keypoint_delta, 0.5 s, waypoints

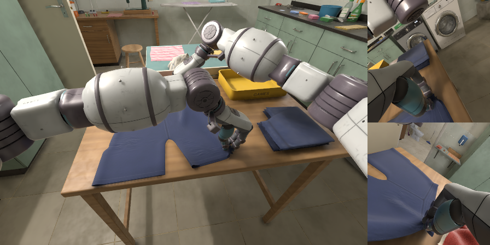R 7 396 627, 1 100 0, -99 1 -16, 0, tips 20 51 154, 30 61 154, 7 65 155. L 155 434 365, -1 100 1, -97 0 -25, 0, tips 20 -47 153, 29 -65 155, 3 -61 154. Base. Head -10 42. Camera 463, 0 67 74, 100 0 0

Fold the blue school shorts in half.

R489489497509498502509500502t506538481i498476488m500487493 L471444488516501503516498503t506463483i500524488m503511494 B500500500 E500500
